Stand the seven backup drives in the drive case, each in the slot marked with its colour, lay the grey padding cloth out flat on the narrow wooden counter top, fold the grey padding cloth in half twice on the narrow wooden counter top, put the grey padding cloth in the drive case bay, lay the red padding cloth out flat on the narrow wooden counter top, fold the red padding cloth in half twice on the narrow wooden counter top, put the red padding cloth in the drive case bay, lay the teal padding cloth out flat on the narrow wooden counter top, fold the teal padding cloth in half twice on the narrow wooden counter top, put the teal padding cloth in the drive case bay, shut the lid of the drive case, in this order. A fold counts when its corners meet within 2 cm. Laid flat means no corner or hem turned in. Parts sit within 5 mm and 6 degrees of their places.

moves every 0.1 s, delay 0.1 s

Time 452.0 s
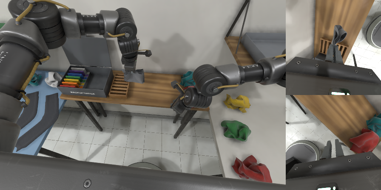C554 R542639338485589544564475573013e610555315 L484621381503596527490527404004e430538338 E506554

L464487513502500500500
L464488513502500500500e470489494
L464489513502500500500
L463492513502500500500
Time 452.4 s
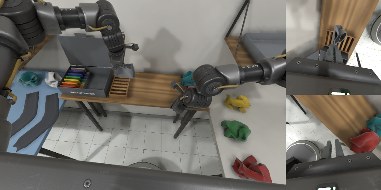C554 R542639338485589544564475573013e610556315 L471617386503595530490530405004e420535337 E506555

L462495513502500500500
L462498513502500500500
L461501513502499500500
L462502513502499500500
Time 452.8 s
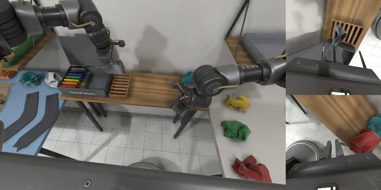C554 R542640338485589544564475573013e610556315 L456615391503595532490532406004e409534334 E506554

L462502513502500500500
L461501513502500500500
L462501513502500500500
L462502513502500500500e481501491
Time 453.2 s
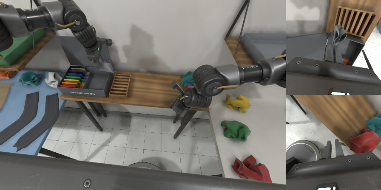C554 R542640338485589544564475573013e610556315 L438616398503594535491535407004e397537329 E506554

L465503512502500500500e484501492
L472507510e488505494
L479512508501500500500e492507496
L489517505
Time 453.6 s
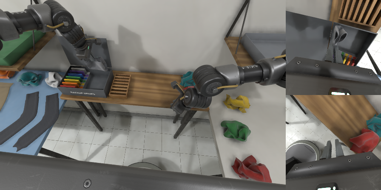C554 R542639338485589544564475573013e610556316 L426619402504593537491537408004e392538327 E506554

L495521503
L499523502
L500522503
L500522502
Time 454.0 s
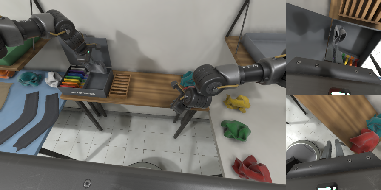C554 R542639338485589544564475573013e610556315 L425627403503593537491537408004e392542327 E506554

L500521502
L500516501
L500511500
L500504500
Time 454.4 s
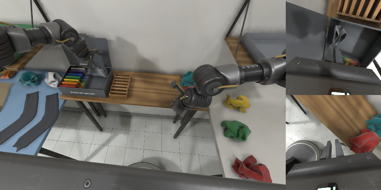C554 R542639338485589544564475573013e610556315 L425635404503593537491537408004e394548328 E506554

hold
hold
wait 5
L500503499
L500507499
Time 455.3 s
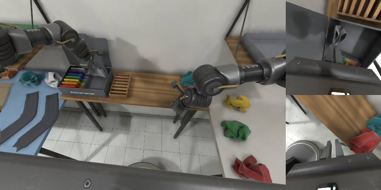C554 R542639338485589544564475573013e610556315 L425635404503593537491537408004e394548328 E506554

L499511498
L499513497
L499514496
L500514495
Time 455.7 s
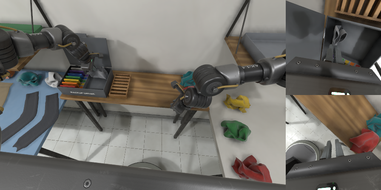C554 R542639338485589544564475573013e610556315 L424640403503593537491537408004e393550328 E506554

L500513492
L499511490
L498510488499500500500
L498509486498500500500
